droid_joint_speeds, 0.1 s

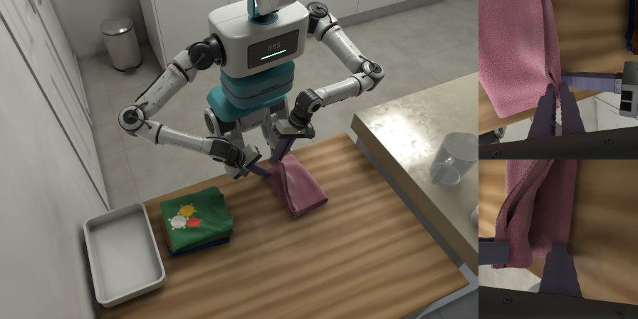R joints 37 69 -59 120 -88 49 43, 377 -152 819, 12 64 -76, -7 -76 -65, 0. L joints 74 10 -78 98 -101 79 79, 385 -118 894, -4 -38 -92, -9 -92 39, 8. Torso joints 339. Base. Camera 1084 -624 1952, -56 28 -78, 48 88 -2

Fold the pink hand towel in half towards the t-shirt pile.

[0.00, 0.00, 0.00, 0.00, 0.00, 0.00, -0.01, 1.00, 0.04, -0.17, -0.06, -0.16, -0.01, 0.06, 0.02, 0.96, 0.000, 0.000, 0.000, 0.00]
